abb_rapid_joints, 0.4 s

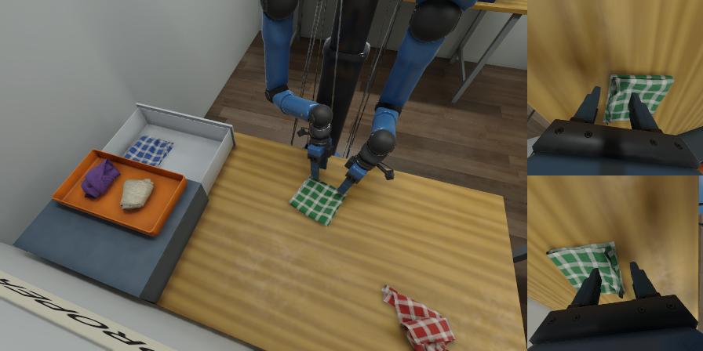R joints -48 -8 126 -5 -99 -28, 333 34 55, 29 18 -94, -93 29 -23, 52. L joints -5 -14 133 13 -105 -98, 369 142 59, 20 -23 -95, 92 -28 27, 51. Torso joints 649. Base. Camera 909 60 885, -49 -22 -84, -35 94 -4
T_ROB_R: MoveAbsJ [-48.0,-8.3,126.3,-5.4,-98.8,-28.0], vmax, fine, tool0;
T_ROB_R: g_MoveTo 52.1;
T_ROB_L: MoveAbsJ [-5.3,-14.1,132.6,12.5,-105.0,-98.3], vmax, fine, tool0;
T_ROB_L: g_MoveTo 51.4;
Set_torso [648.8];
Set_base [0.0,0.0,0.0];

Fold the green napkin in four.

T_ROB_R: MoveAbsJ [-42.0,-3.4,127.7,1.9,-107.9,-30.7], vmax, fine, tool0;
T_ROB_R: g_MoveTo 45.1;
T_ROB_L: MoveAbsJ [-6.3,-10.8,134.7,12.0,-109.7,-95.2], vmax, fine, tool0;
T_ROB_L: g_MoveTo 42.9;
Set_base [0.0,0.1,0.0];
